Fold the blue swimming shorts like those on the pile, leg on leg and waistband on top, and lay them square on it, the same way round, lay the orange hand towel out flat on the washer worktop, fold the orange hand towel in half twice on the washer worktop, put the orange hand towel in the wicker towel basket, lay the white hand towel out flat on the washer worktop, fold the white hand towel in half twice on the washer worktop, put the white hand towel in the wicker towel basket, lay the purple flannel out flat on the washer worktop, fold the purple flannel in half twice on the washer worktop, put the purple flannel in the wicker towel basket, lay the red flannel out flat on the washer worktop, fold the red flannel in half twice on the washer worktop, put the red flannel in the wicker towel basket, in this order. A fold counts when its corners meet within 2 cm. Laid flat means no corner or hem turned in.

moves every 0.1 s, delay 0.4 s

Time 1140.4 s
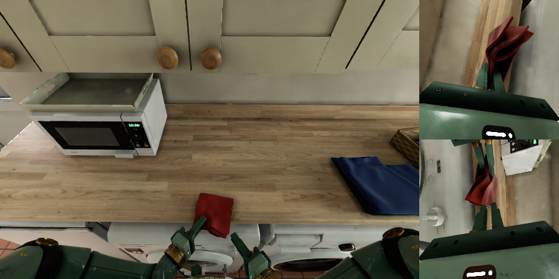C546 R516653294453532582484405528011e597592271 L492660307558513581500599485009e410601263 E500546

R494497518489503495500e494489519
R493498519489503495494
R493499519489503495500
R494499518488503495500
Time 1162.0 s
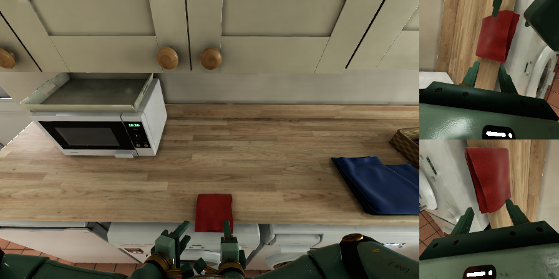C546 R511660297499555583499417555072e576603268 L479650295538554576501581442043e391593257 E500546

hold
hold
hold
hold
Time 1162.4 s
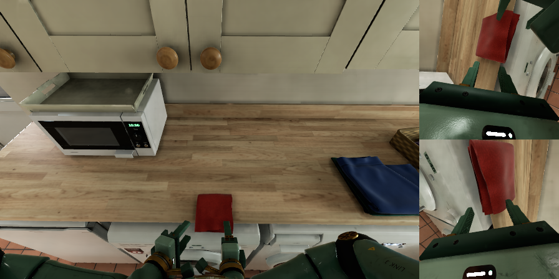C546 R512664298499555584499416555072e575603269 L479650295538554576501581442043e391593257 E500546

R499500501502500500503
R499501502505500501508
R499502504507500500500
R499501506508500500503
R499501506508500500500
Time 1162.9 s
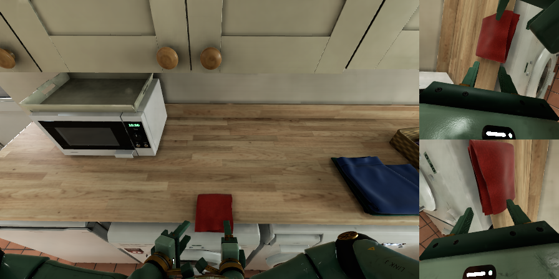C546 R512664299499554584499416554078e574603269 L479650295538553576501581442043e391593257 E500546

R499501507508500500500
R500501508508500500500
R500500508508500500500
R500499509507500500500
